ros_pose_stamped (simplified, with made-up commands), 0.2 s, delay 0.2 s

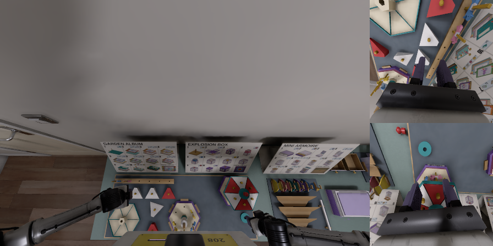R 22 -336 214, 0 0 -100, -25 97 0, 48. L 122 308 178, 0 0 -100, 99 15 0, 28. Base. Head 0 69. Camera 216 0 995, 36 0 -93, 0 -100 0
right_pose: {position: {x: 0.0223, y: -0.3364, z: 0.2142}, orientation: {x: 0.128, y: -0.992, z: -0.001, w: 0.000}}
right_gripper: {position: 0.0477}
left_pose: {position: {x: 0.1221, y: 0.3078, z: 0.1784}, orientation: {x: -0.650, y: -0.760, z: 0.001, w: 0.001}}
left_gripper: {position: 0.0282}
base: {forward: 0.0000, left: 0.0000, turn_left: 0.000}
head: {pan: 0.001, tilt: 1.198}

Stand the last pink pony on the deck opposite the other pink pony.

right_pose: {position: {x: 0.0224, y: -0.3366, z: 0.2143}, orientation: {x: 0.128, y: -0.992, z: -0.001, w: 0.000}}
left_pose: {position: {x: 0.1713, y: 0.3801, z: 0.1532}, orientation: {x: -0.555, y: -0.832, z: -0.001, w: 0.001}}
base: {forward: 0.0000, left: -0.0002, turn_left: 0.000}
